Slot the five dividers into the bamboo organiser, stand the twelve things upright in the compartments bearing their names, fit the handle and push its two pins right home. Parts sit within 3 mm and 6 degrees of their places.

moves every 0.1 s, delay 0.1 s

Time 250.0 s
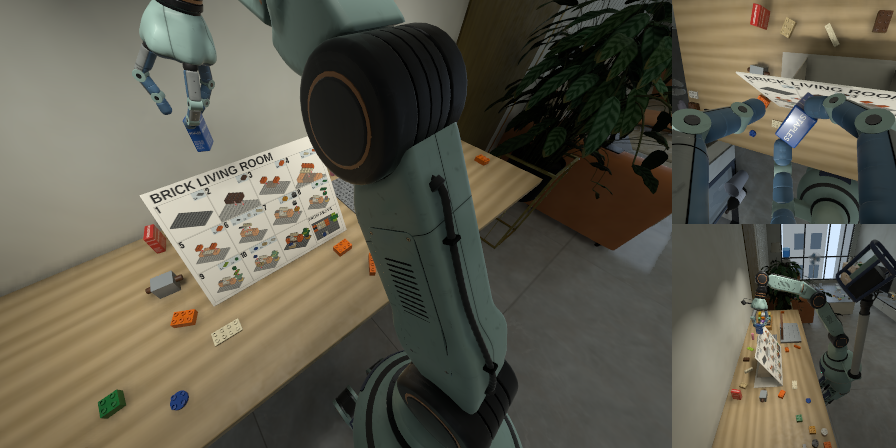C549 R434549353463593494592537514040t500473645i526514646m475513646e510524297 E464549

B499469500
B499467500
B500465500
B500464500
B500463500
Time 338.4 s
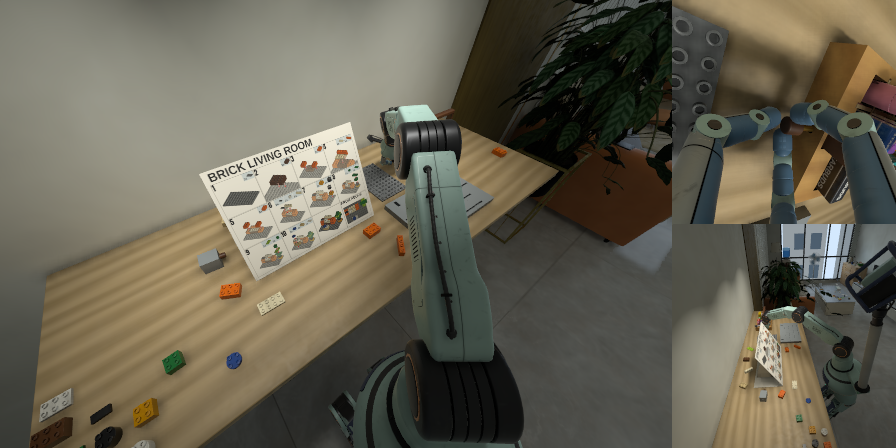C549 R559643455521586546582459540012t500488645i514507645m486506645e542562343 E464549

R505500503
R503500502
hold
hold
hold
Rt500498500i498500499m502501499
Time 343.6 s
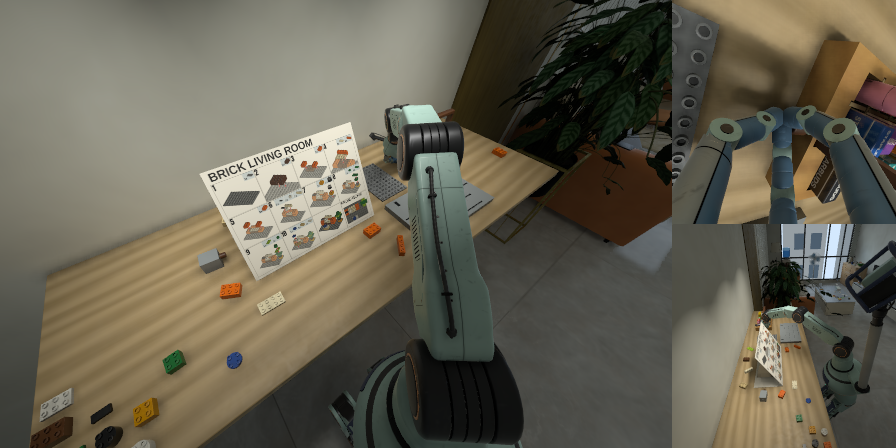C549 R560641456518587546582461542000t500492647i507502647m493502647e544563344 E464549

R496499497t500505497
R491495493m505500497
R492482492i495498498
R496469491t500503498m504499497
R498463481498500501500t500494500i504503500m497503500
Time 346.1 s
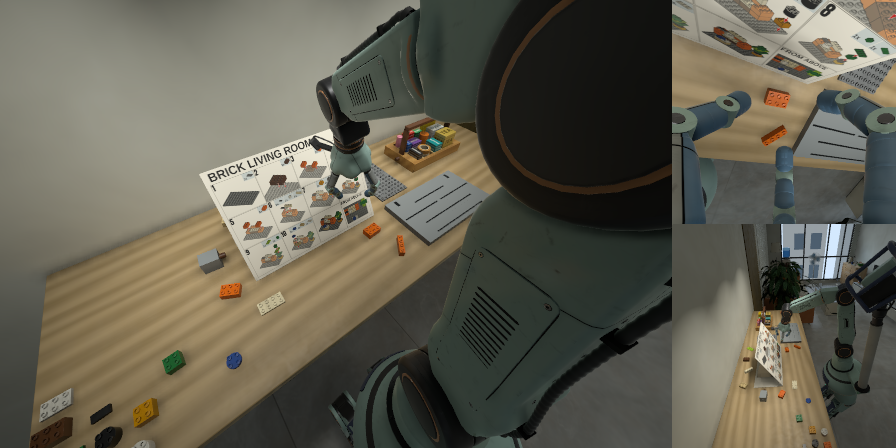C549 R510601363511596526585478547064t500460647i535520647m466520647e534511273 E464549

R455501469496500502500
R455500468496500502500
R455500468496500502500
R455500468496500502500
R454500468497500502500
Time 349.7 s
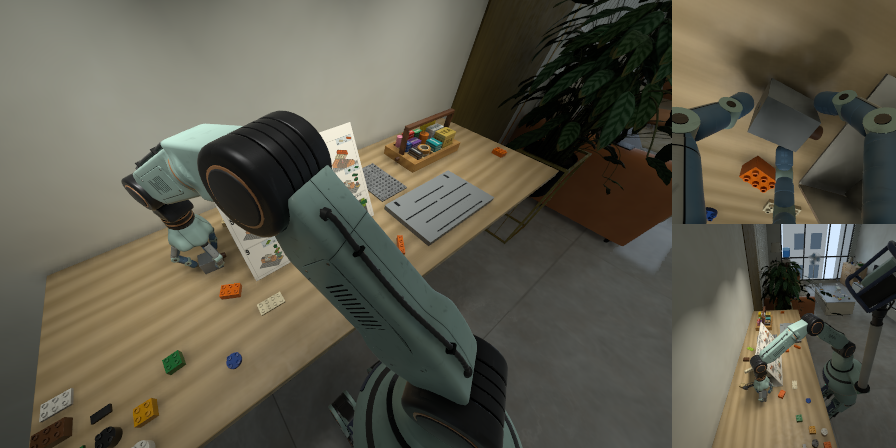C549 R414639336500600500587500549057t500464647i532518647m469518647e484541297 E464549

Rt500505500i495497500m505497500
Rt500505500i495497500m505497500
Rt500501500i495497500m501499500
Rt500502499i496498498m504498498
Rt500506498i492496497m508495497
Rt500510497i489494495m512493495
Ri488494495m512493495
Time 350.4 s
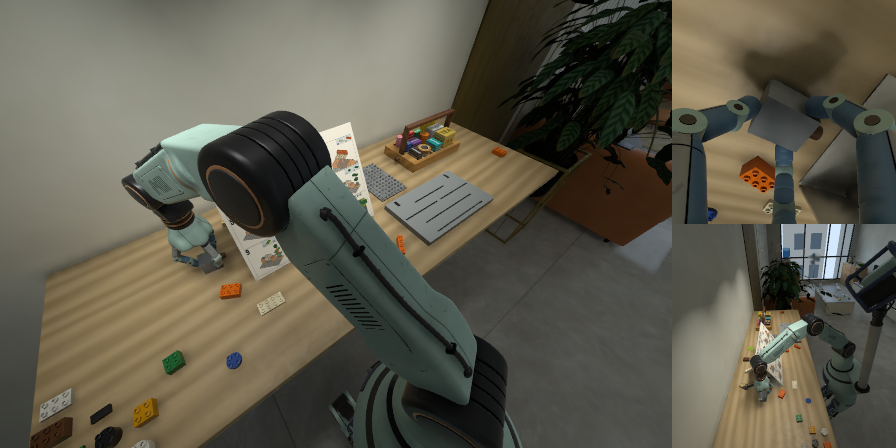C549 R414639336500600500587500549045t500469646i526514647m474515647e484541297 E464549

hold
Rm512493496
Ri489495496
hold
R500499500
R500494500
R500487500
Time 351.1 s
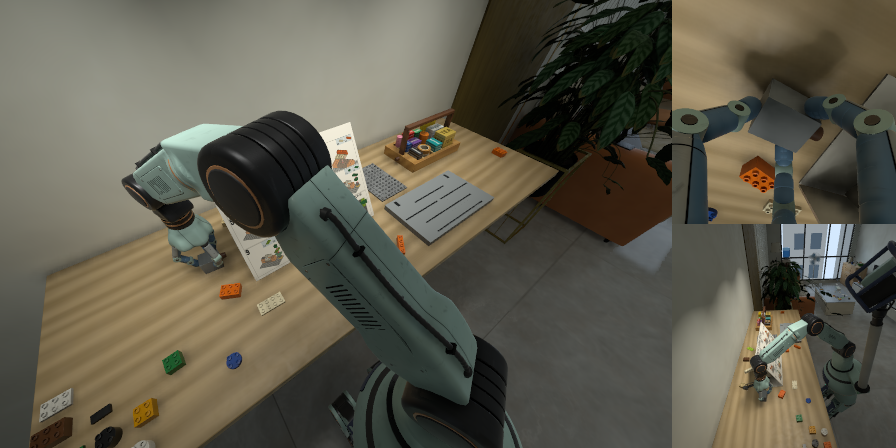C549 R414639336500600500587500549044t500470646i525514646m474515646e484541297 E464549

R500481499
R499477499
R495480498500495500500
R492486496500489500500
R488493493500482500500
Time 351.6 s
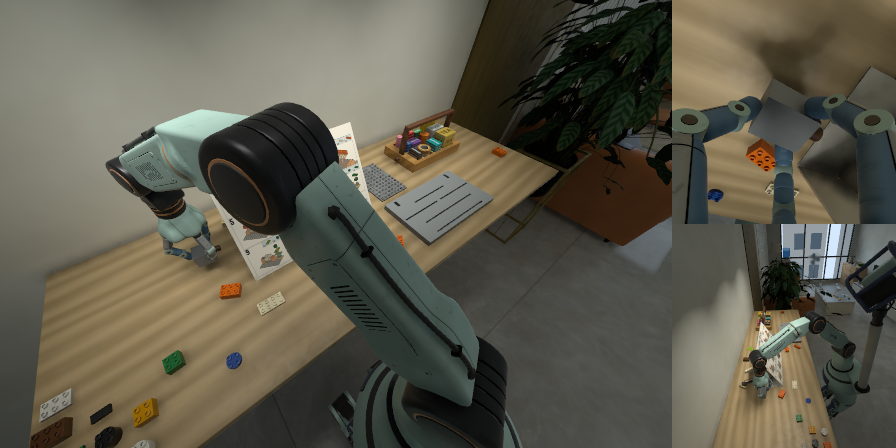C549 R413629335499600501586500552044t500470646i525514646m474515647e486538296 E464549

R486498492500477500500
R487503493500477500500
R490507494500482500500
R493515496500490500500
R496521498
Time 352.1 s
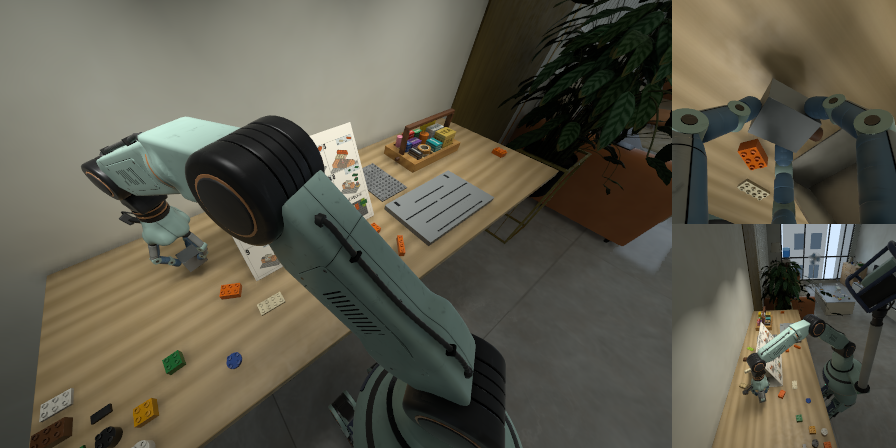C549 R407629331499600500561500579044t500470646i525514646m474515647e482541295 E464549

R498519499
R499513500
R500509500
R500509500t500506498i492496497m509495497
Rt500502499i497499499m503498499
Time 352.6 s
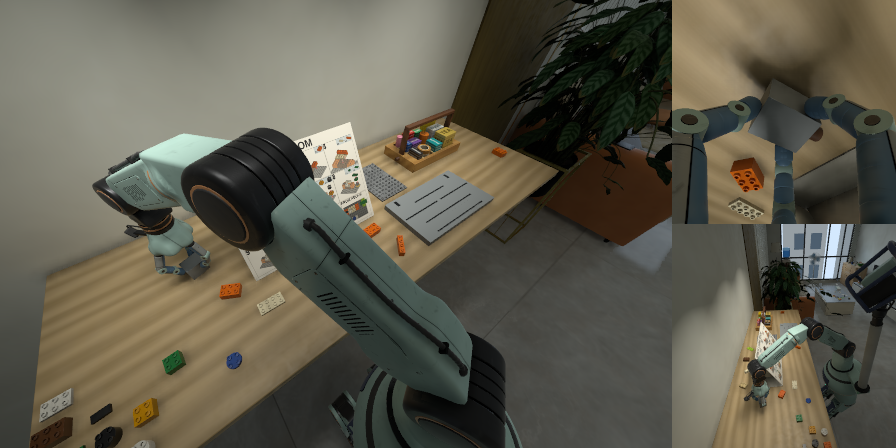C549 R405638331499600500559500581044t500470646i525514646m474515647e479544296 E464549

Rt500499500i501501500m499501500
Rt500497500i503502500m497502500
Rt500495500i504502500m496502500
hold
Rt500498500i503502500
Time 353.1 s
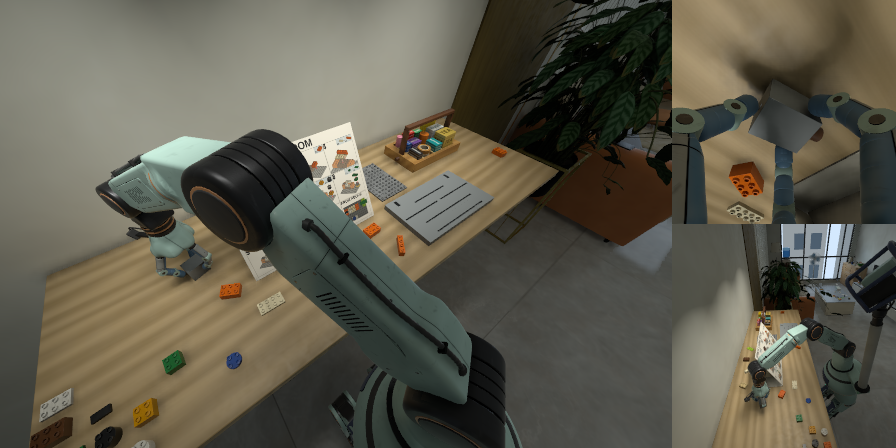C549 R405639331499600500559500581052t500466646i529516646m470517647e479545296 E464549

Rm499501500
hold
hold
R500488500
R500474500
R501462500
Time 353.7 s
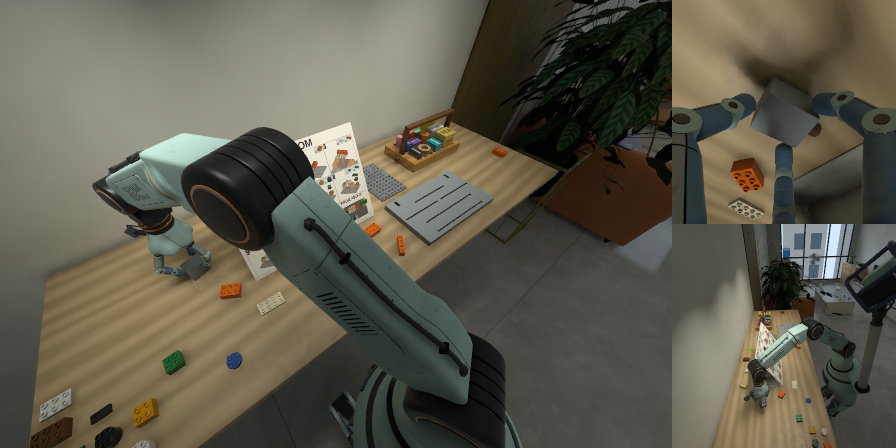C549 R406636331499600501559500581056t500464646i531518646m469518647e480544295 E464549

R501457499
R500462499
R500473500
R500486501
hold
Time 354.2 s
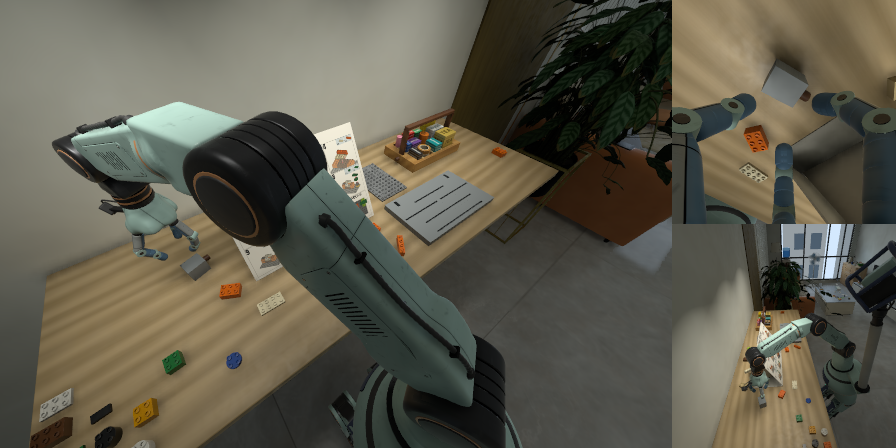C549 R406617331499600501559500581056t500464646i531518646m469518647e483539293 E464549

R500500500
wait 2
B500502500
B500505500
B500509500
B500513500
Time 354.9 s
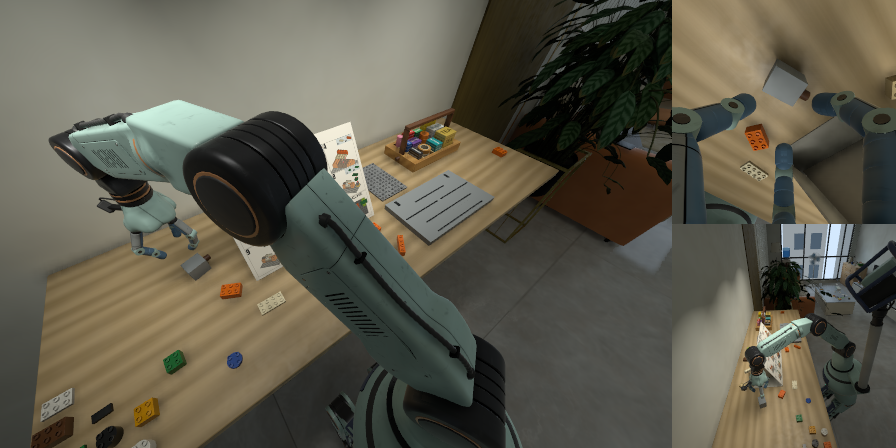C549 R406617331499600500559500581056t500464646i531518646m469518647e483539293 E464549

B500516500
B500519500
B500522500
B501525500
B501528500
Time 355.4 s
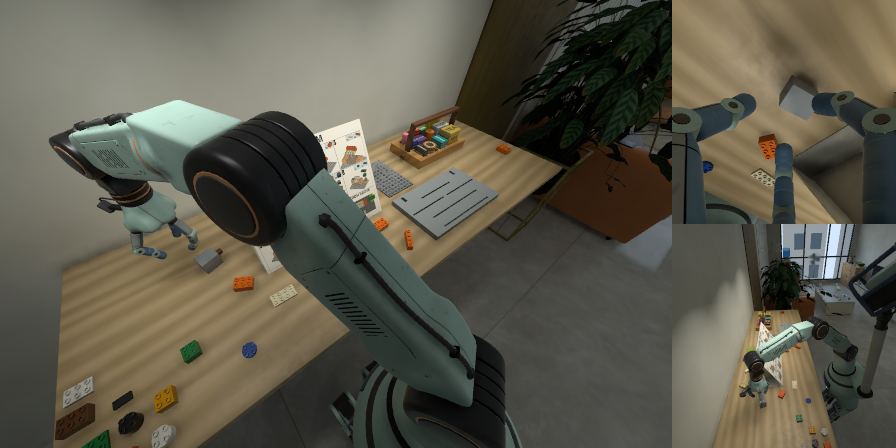C549 R406617331499600500559500581056t500464646i531518646m469518647e483539293 E464549

B500530500
B500532499
B500534499
B500535500
B501536500
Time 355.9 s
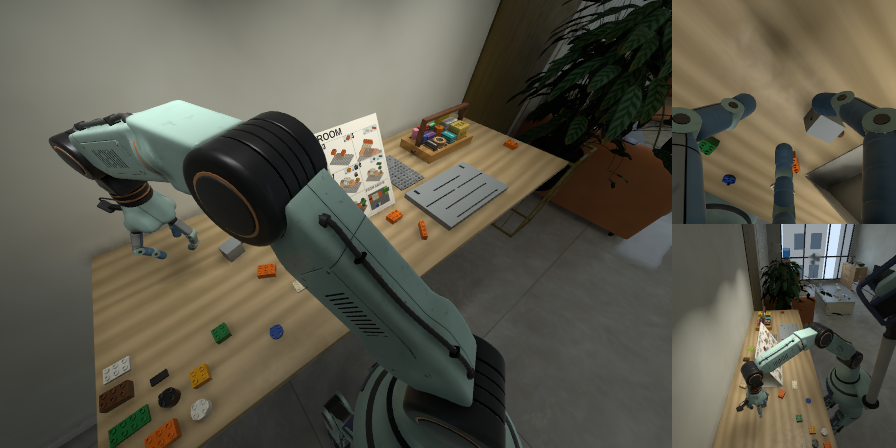C549 R406617331499600501559500581056t500464646i531518646m469518647e483539293 E464549

B501538500
B500538500
B500538500
B500538500
B501538500
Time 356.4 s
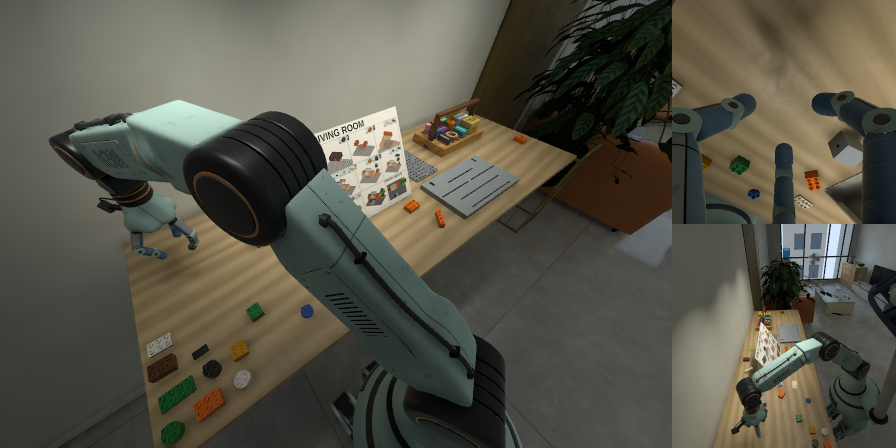C549 R406617331499600501559500581056t500464646i531518646m469518647e483539293 E464549

B501537500
B500535500
B500533499
B500532499
B500529500
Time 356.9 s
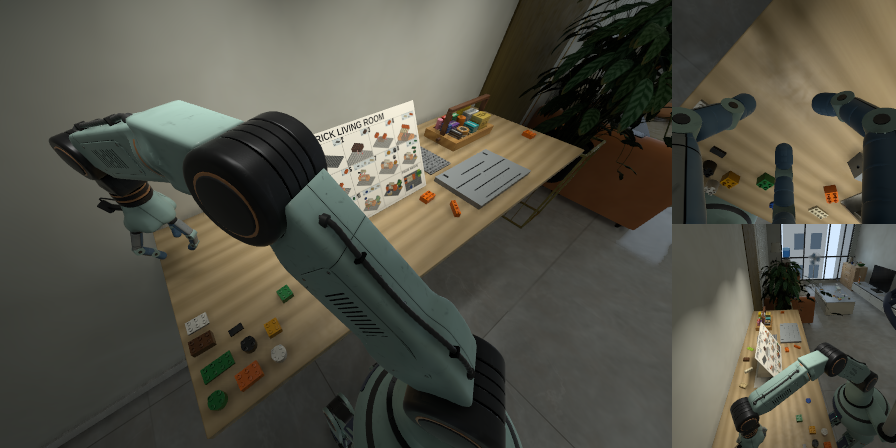C549 R406617331499600501559500581056t500464646i531518646m469518647e483539293 E464549

B500527500
B501525500
B501522500
B500518500
B500514500
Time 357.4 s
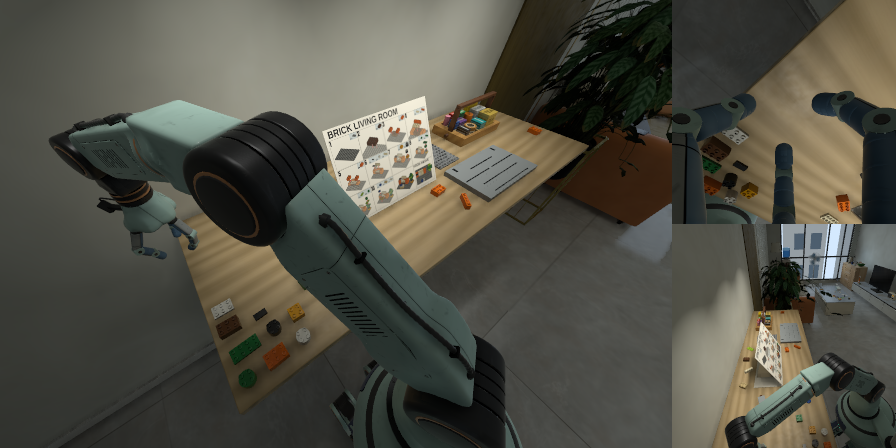C549 R406617331499600501559500581056t500464646i531518646m469518647e484539294 E464549

B500511500
B500508500
B500505500
hold
hold
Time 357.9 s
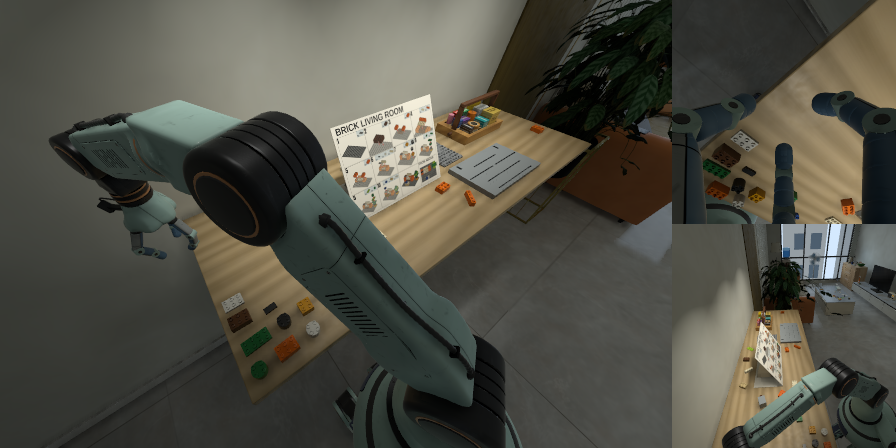C549 R406617331499600501559500581056t500464646i531518646m469518647e484539293 E464549

hold
hold
hold
R505503508501493500500t500510500i491495500m509495500
R510507518502485501500t500511500i490494500m511494500
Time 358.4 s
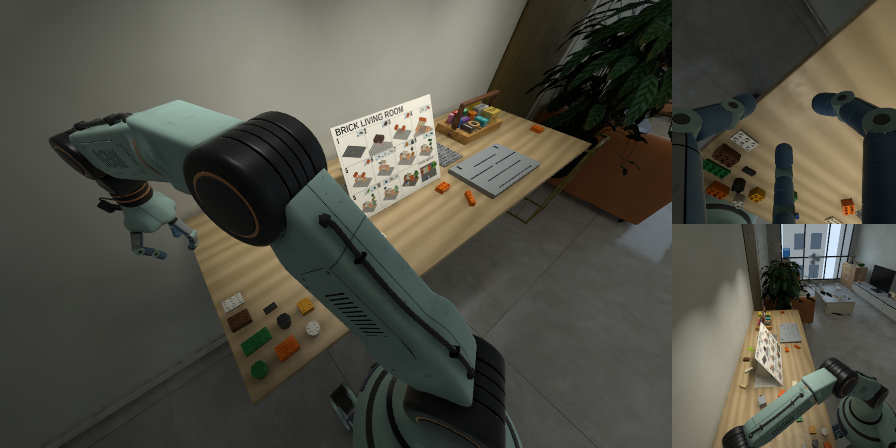C549 R406617331499600501559500581056t500464646i531518646m469518647e483539293 E464549

R516510528502477502500t500511500i490494500m511494500
R520512534503472502500t500503499i496498498m505497498
R524511534503470502500t500510496i487493494m513492494
R528508533503469502500t500503500i496498499m504497499
R532504531503469503500t500510497i488493495m512493495
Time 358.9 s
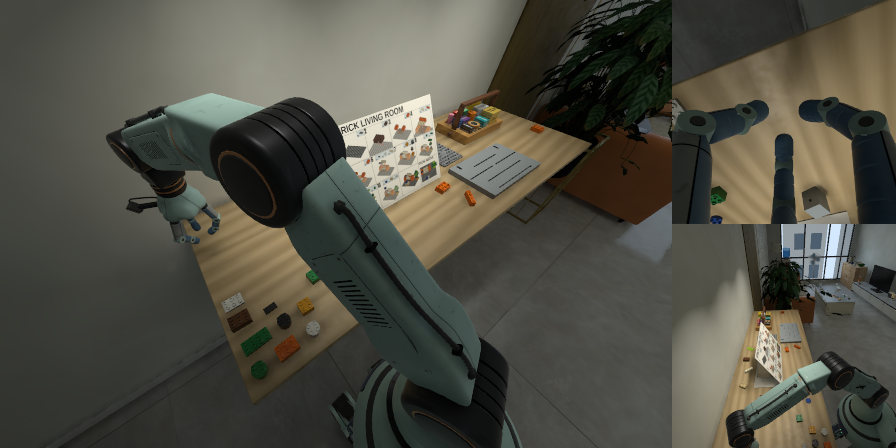C549 R415622346495600504519497598027t500478645i519511644m482510645e489537298 E464549

R535502529502468503500t500497502i504502503m495503503
R536501528502468503500t500503499i496498499m504498499
R535501528501468504500t500495503i507504504m493505504
R533502529501469504500
R532505532501468503500m494503502
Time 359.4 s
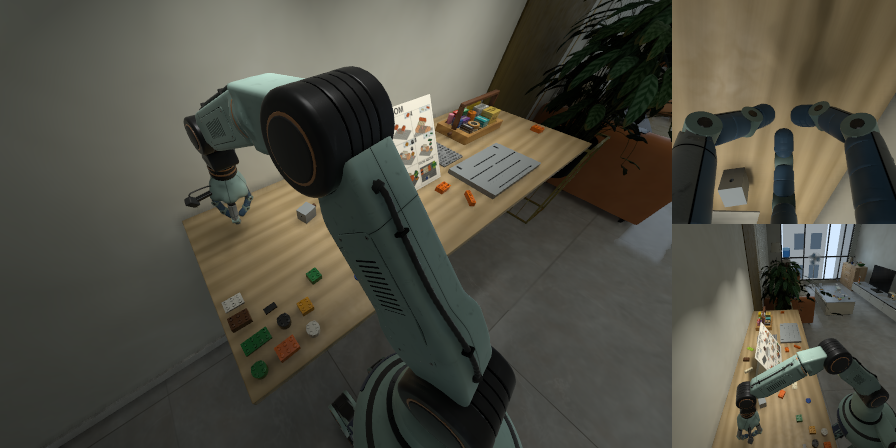C549 R433624362487599502460493591017t500482645i514508644m487507644e500532303 E464549

R530507532500468503500i502501501
R529509534499468504500
R527510535499468504500
R525512536499468503500
R523514538499468503500
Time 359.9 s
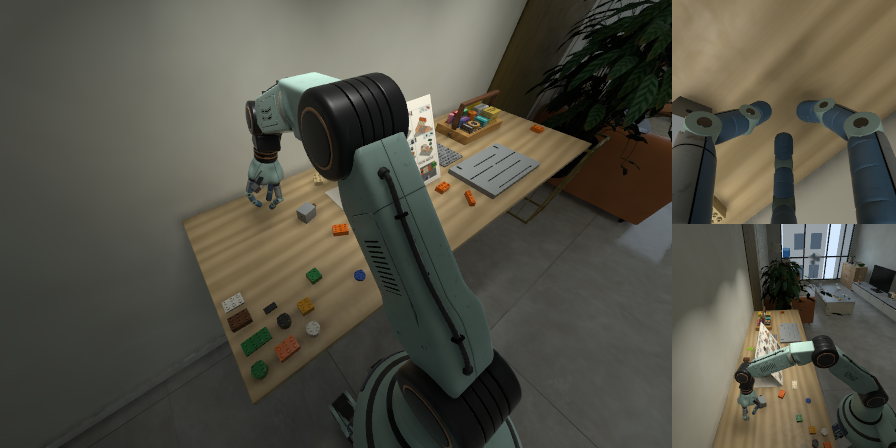C549 R450628380481598492416488553027t500479647i519510647m481510646e506538316 E464549

R522515538498468503500
R522513533498469503500
R522511528498469503500
R522508521497468502500
R522506514497468501500
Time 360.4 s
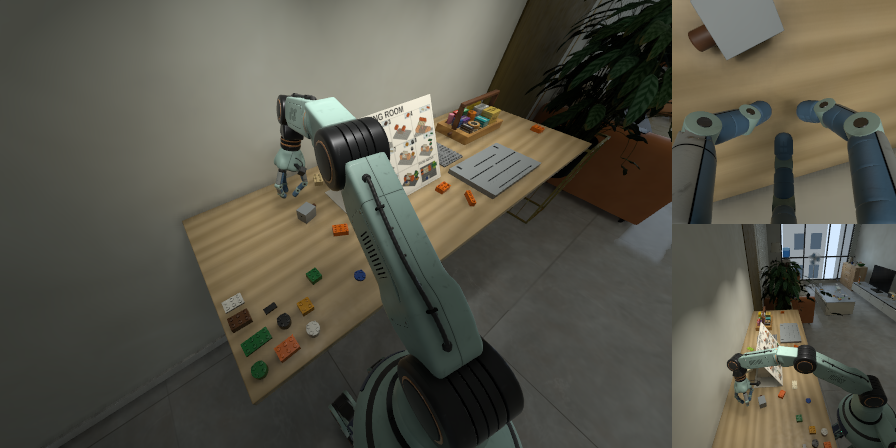C549 R462634398485596477401483496027t500479647i519510647m481510646e508560335 E464549

R523502505497468501500
R523498497496469501500
R523494489496469500500
R521493483496471499500
R516492482497477499500
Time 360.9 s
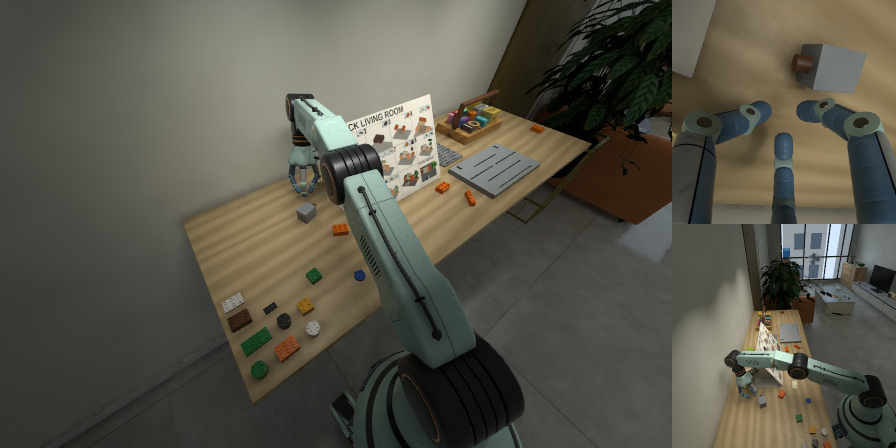C549 R476635400500594466421479442027t500479647i519510647m481510646e509573341 E464549

R512494485498484500500
R506497493499492500500
R502499498
hold
hold
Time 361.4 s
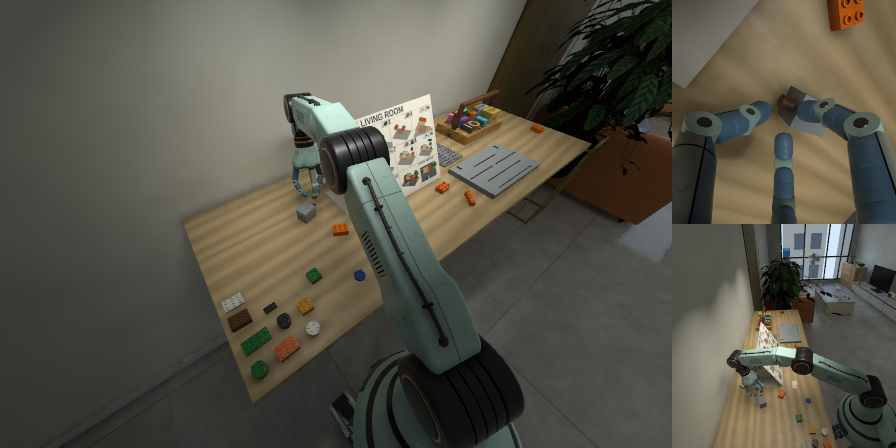C549 R481632394510593464438477425027t500479647i519510647m481510646e509563337 E464549

R502508499
R503516498
R503518498501501500500
R503515497
R503512497500500500500
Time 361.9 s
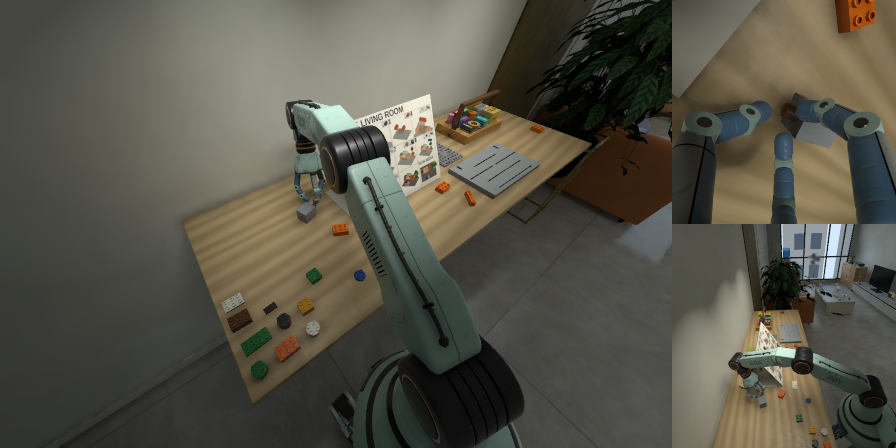C549 R482638393510593464438478425027t500479647i519510647m481510646e509563337 E464549

R502510498t500506500i496498500m504498500
R501506498
Ri495498500m504498500
R499500499t500502499i497499499m502499499
R498500499t500505497i494497497m506497497
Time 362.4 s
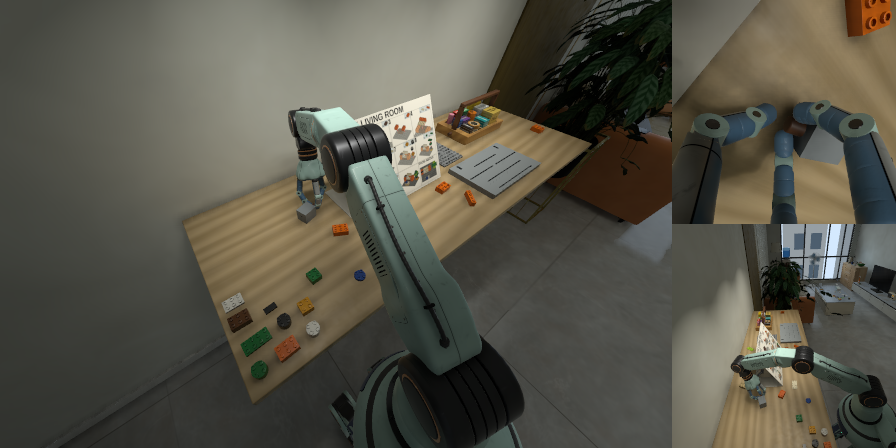C549 R483642392510593464438478425018t500484647i515509647m485509647e510562336 E464549

R499500499t500505498
Ri495498498
Rt500501500
hold
hold
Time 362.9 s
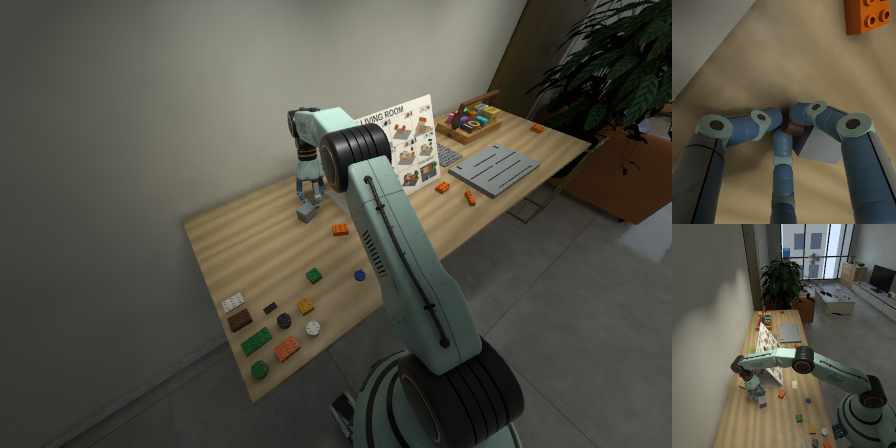C549 R483642391510593464438478425012t500489645i514506646m486507645e509562336 E464549

hold
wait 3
R503500504
R506500507
R507501508
R506501508
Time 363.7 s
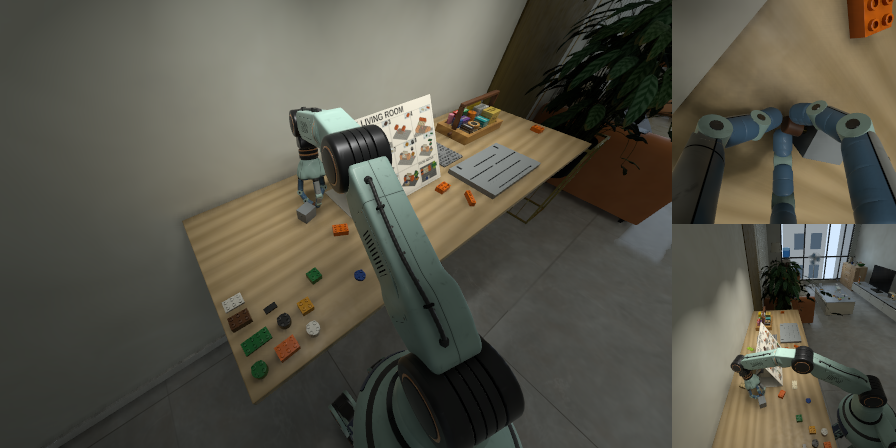C549 R484642393510593464438478425012t500489645i514506646m486507645e510563337 E464549

R506500509
R507497510
R502488512
R495478511
R482473502
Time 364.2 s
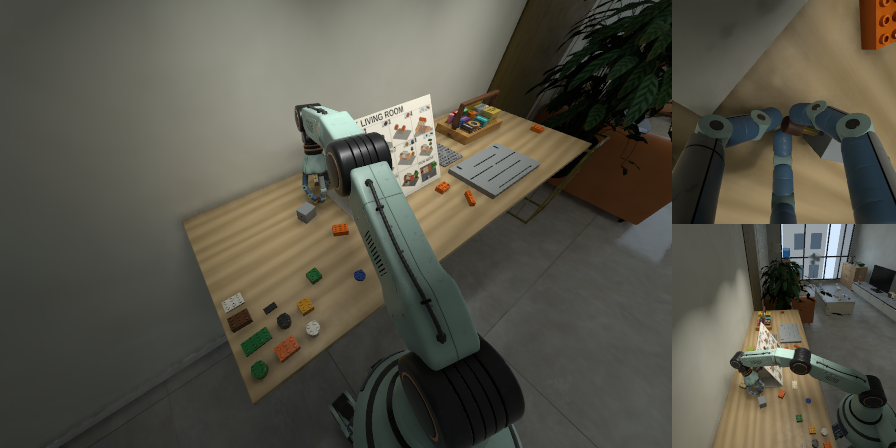C549 R487640398510593464438478425012t500489645i514506646m486507645e511569340 E464549

R470470492
R463473481
R462477473
R473477467
R489474463
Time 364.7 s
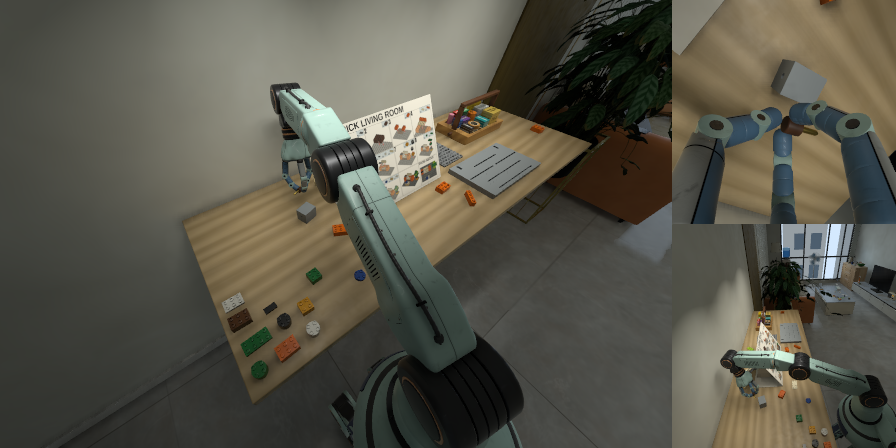C549 R472625392510593465438478425012t500489645i514506646m486507645e504568337 E464549

R510473463
R526472465
R535473467
R537474469
R537473469
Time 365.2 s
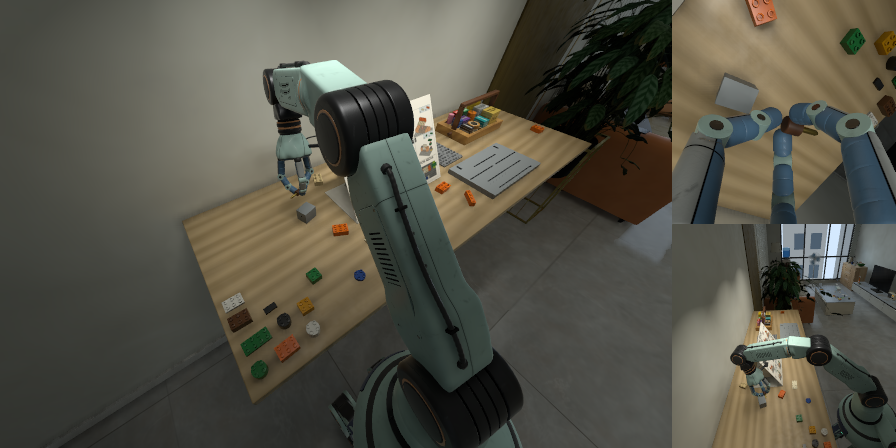C549 R478611373509593465438478425012t500489645i514506646m486507645e511538319 E464549

R536473468
R534473466
R533473465
R531472464
R530472463
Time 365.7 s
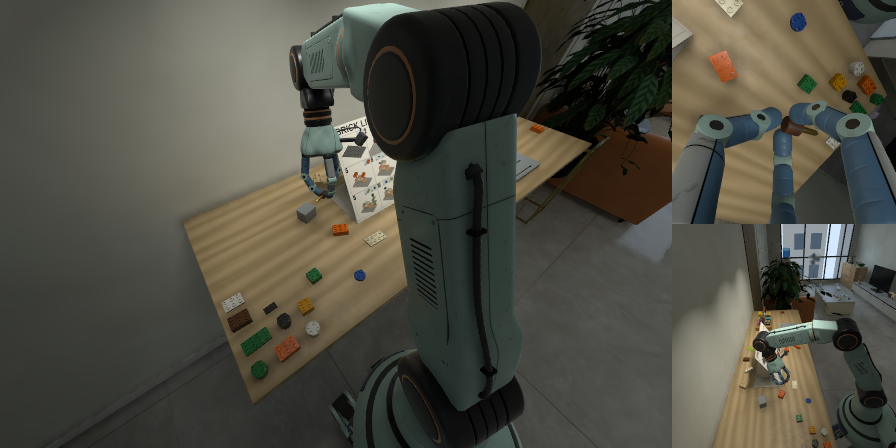C549 R497597355509593465438478425012t500489645i514506646m486507645e524520298 E464549

R528473463
R526476465
R520481472
R514486481
R507493491
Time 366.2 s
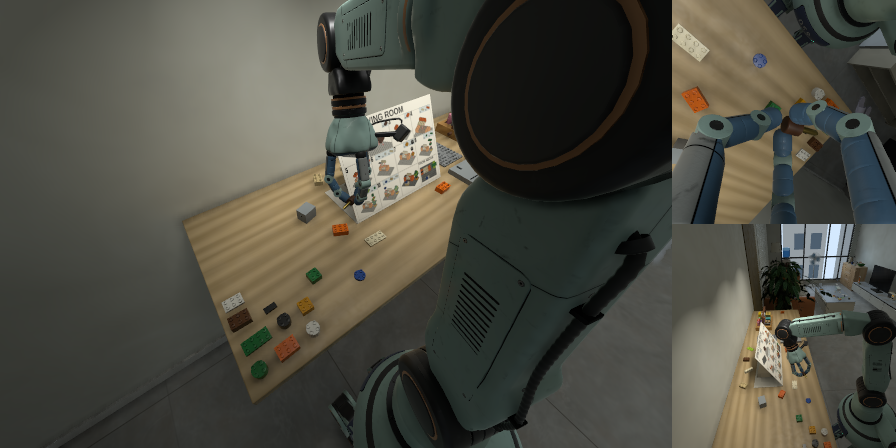C549 R511583335509593465438478425012t500489645i514506646m486507645e533511276 E464549

hold
hold
hold
hold
hold
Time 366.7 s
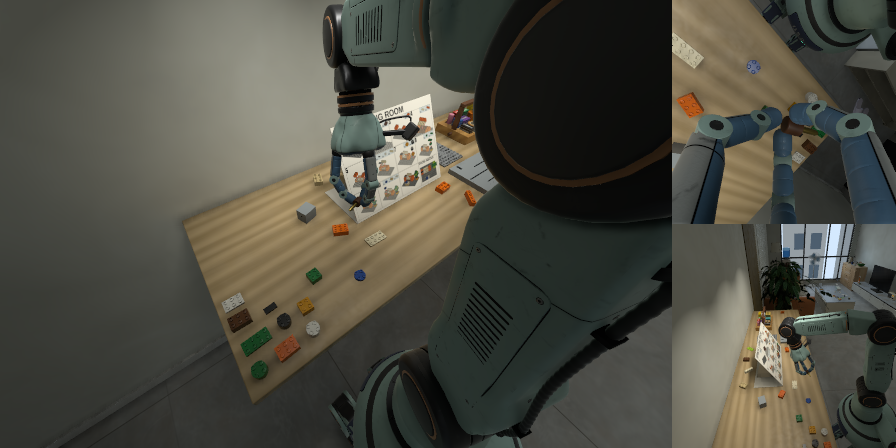C549 R513582333510593464438478425012t500489645i514506646m486507645e534511273 E464549

B500499500
B500497500
B500496500
B500495500
B500493500
B500491500
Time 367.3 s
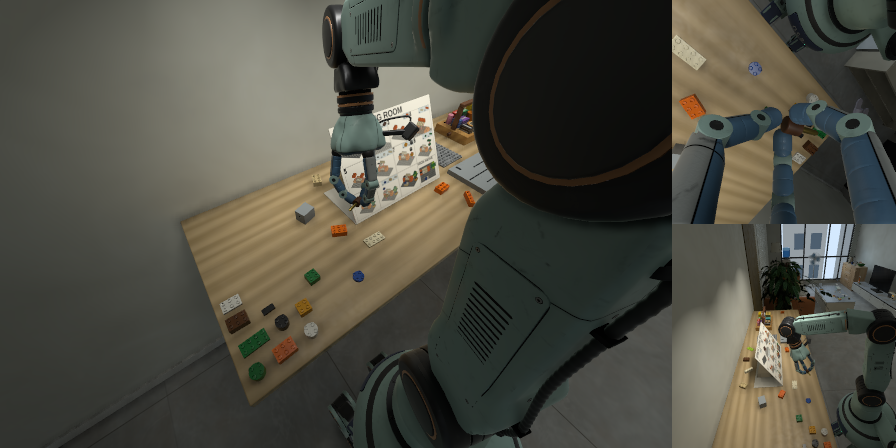C549 R513582333510593464438478425012t500489645i514506646m486507645e534511273 E464549

B500490500
B500489500
B500487500
B500486500
B500484500
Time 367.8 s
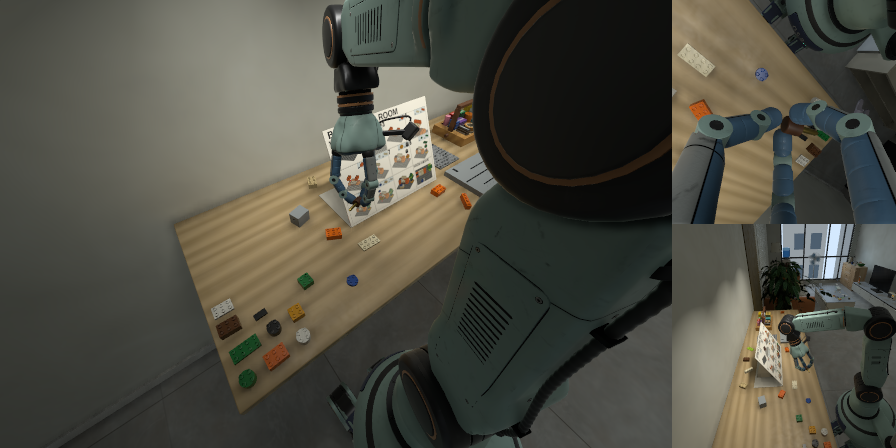C549 R513582333510593464438478425012t500489645i514506646m486507645e534511274 E464549

B500483500
B500482500
B500480499
B500479499
B500478500
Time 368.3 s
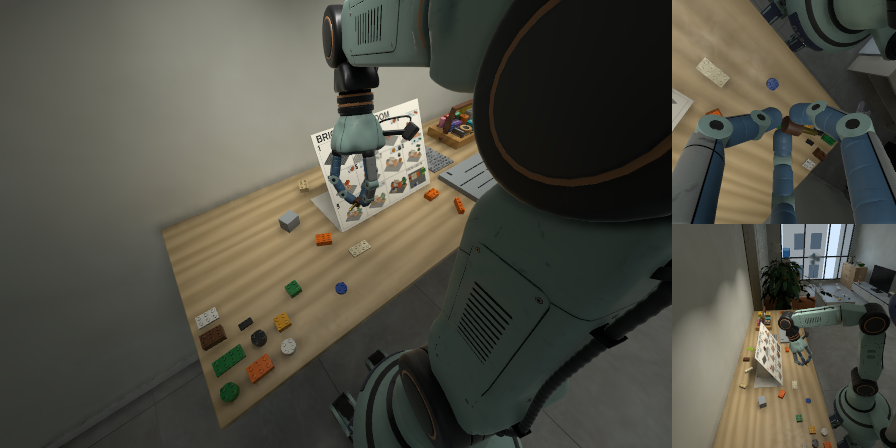C549 R513582333510593464438478425012t500489645i514506646m486507645e534511274 E464549

B500476500
B499475500
B499474500
B500473500
B500471500
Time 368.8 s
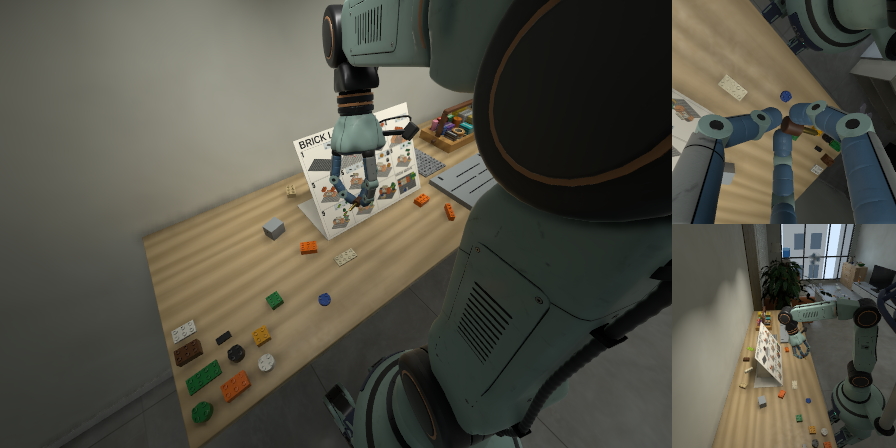C549 R513582333510593464438478425012t500489645i514506646m486507645e534511274 E464549

B500470500
B500469500
B500469500
B500468499
B500467499
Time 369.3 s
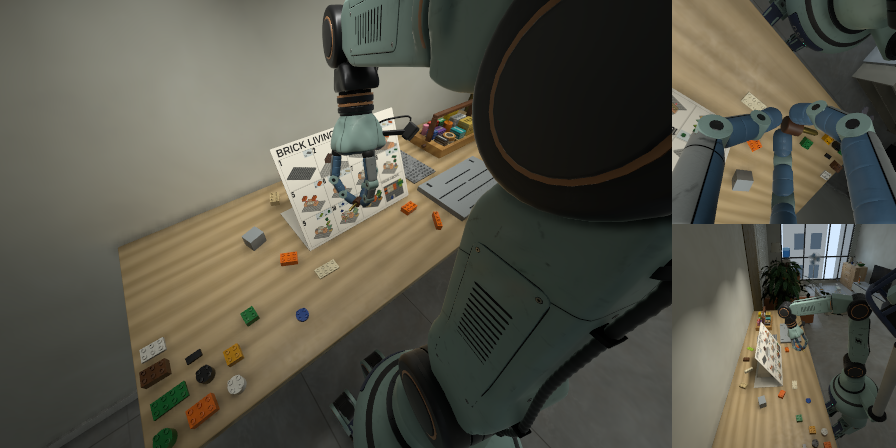C549 R513582333510593464438478425012t500489645i514506646m486507645e534511274 E464549

B500466500
B500465500
B500464500
B500463500
B499463500
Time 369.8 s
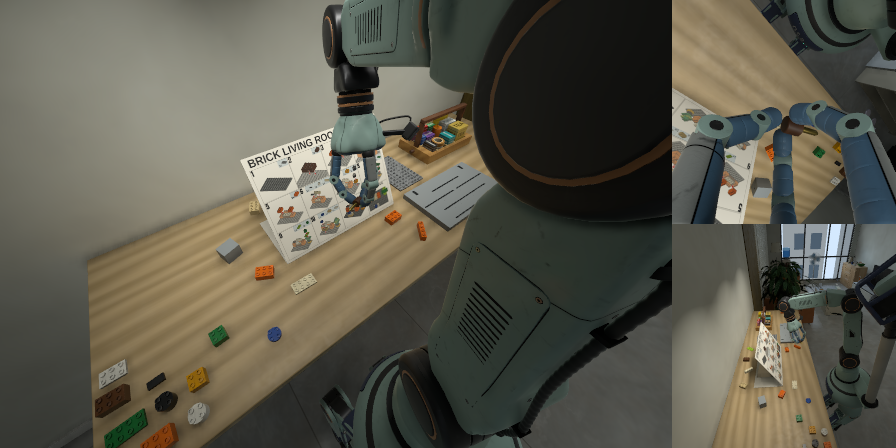C549 R513582333510593464438478425012t500489645i514506646m486507645e534511274 E464549

B499463499
B500462499
B500461500
B500461500
B500461500
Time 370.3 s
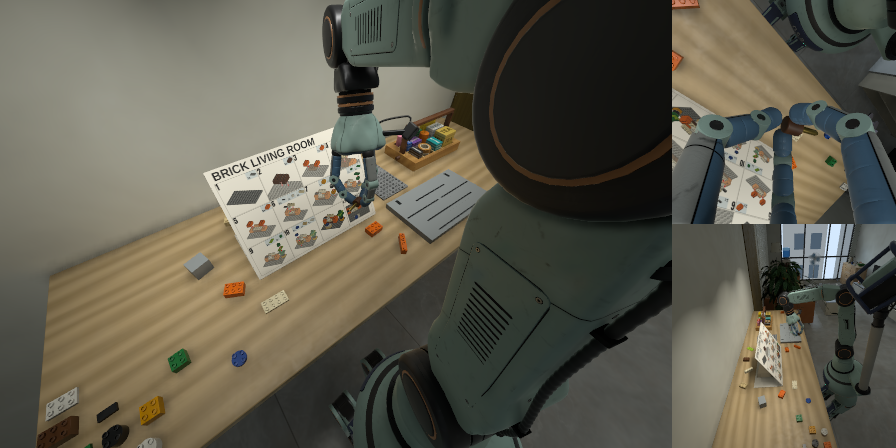C549 R513582333510593464438478425012t500489645i514506646m486507645e534511274 E464549

B500460500
B500459500
B500460499
B500460499
B500460500
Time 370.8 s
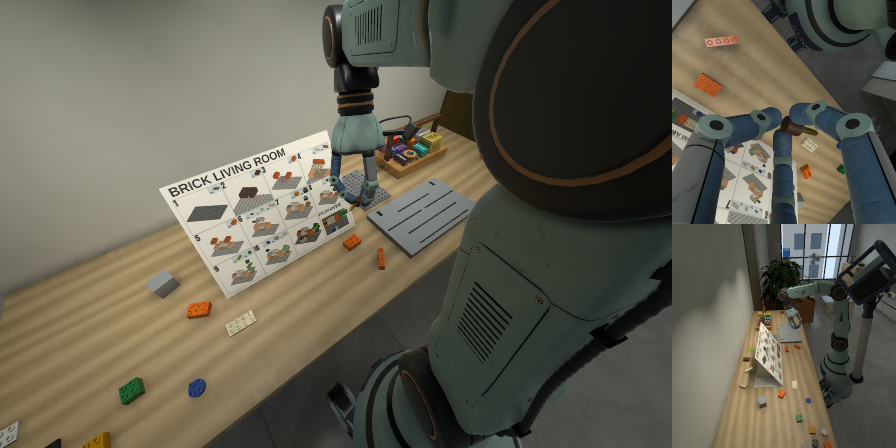C549 R513582333510593464438478425012t500489645i514506646m486507645e534511273 E464549

B499459500
B499459500
B500459500
B500460500
B500460499
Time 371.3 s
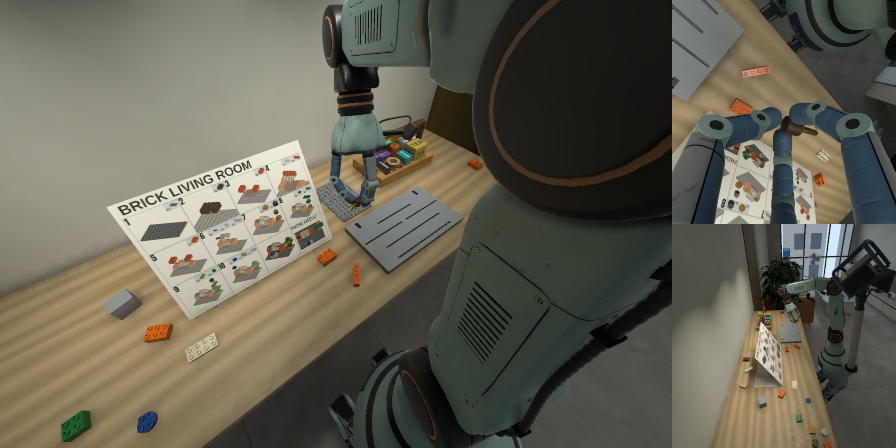C549 R513582333510593464438478425012t500489645i514506646m486507645e534511274 E464549

B500460499
B500460500
B500461500
B500462500
B500462500
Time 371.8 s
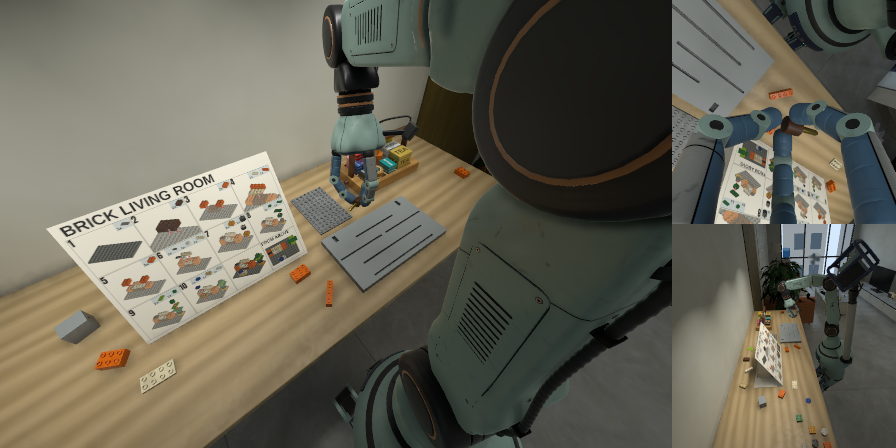C549 R513582333510593464438478425012t500489645i514506646m486507645e534511273 E464549

B500462500
B499463499
B499463499
B500464500
B500465500
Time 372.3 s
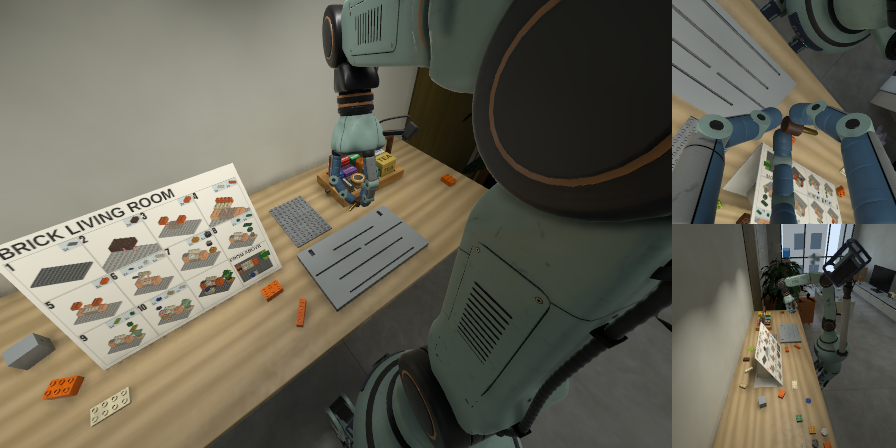C549 R513582333510593464438478425012t500489645i514506646m486507645e534511273 E464549

B500466500
B500467500
B500468500
B500468500
B500469500
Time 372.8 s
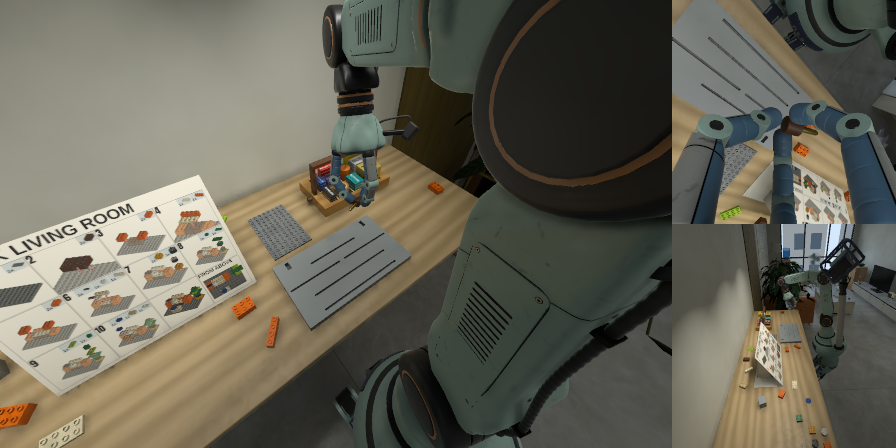C549 R513582333510593464438478425012t500489645i514506646m486507645e534511274 E464549

B500470499
B500472499
B500473500
B500474500
B500474500
